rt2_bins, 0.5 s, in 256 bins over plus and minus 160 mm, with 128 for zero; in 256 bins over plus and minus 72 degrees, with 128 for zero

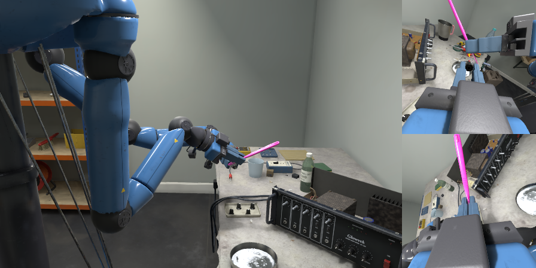R 489 -256 1013, 75 -42 -51, -64 -64 -42, 6. L 498 -211 980, -40 -90 -17, -91 37 20, 18. Base. Camera -277 -909 1393, 65 71 -28, 74 -67 0

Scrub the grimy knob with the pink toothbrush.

0 126 129 123 133 137 130 255 128 128 128 88 44 128 255 128 128 128
